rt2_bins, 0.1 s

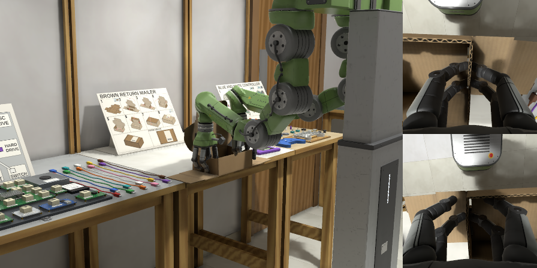R 446 -81 31, -20 1 -98, 3 100 0, 48, tips 18 -31 147, 18 33 146, -18 4 142, -18 -14 146. L 482 128 18, 1 -1 -100, 0 100 -1, 0, tips 18 5 145, 18 -8 145, -18 -7 142, -18 6 143. Base. Camera -755 1527 500, 66 -73 -18, -74 -67 0

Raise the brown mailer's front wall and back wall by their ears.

0 130 126 144 128 128 128 133 128 125 127 128 132 128 128 139 130 128 118 128 128 128 128 128 128 128 255 128 127 128 128 130 127 128 131 128 128 125 127 128 128 128
